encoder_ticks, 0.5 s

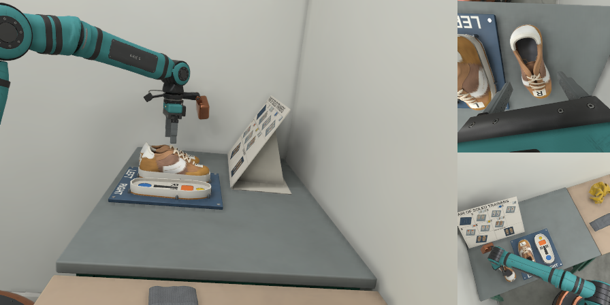R joints -36 9 93 0 78 32, 615 403 102, 0 0 -100, -7 100 0, 92. Camera 461 -898 394, 27 93 -24, 96 -25 10
1637,2149,3109,2044,2932,2414,92

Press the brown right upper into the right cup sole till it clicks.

1637,2151,3118,2046,2920,2414,92
